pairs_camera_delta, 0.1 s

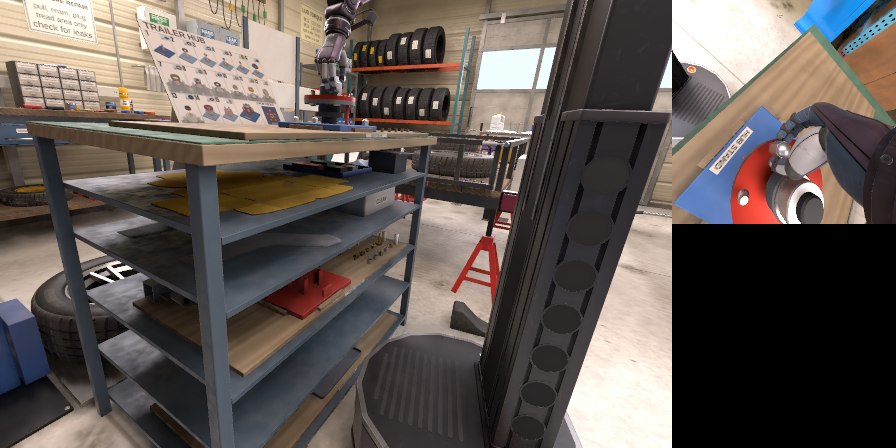R 5 -350 803, 15 80 59, -51 57 -64, 25, tips 11 21 104, 19 58 105, 6 59 104, -8 33 51, -18 33 46. Base. Camera 891, 5 -95 -30

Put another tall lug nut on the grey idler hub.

position x=-1 y=+0 z=+0 rotation rx=+0.0 ry=-0.2 rz=+0.0 grip=+4 thumb thumb_x=+1 thumb_y=-3 thumb_z=+1 index index_x=+0 index_y=+3 index_z=+1 middle middle_x=+0 middle_y=+1 middle_z=+0 ring ring_x=+0 ring_y=+0 ring_z=+2 little little_x=+0 little_y=+0 little_z=+0 | base forward=+0 left=+0 turn_left=+0.0
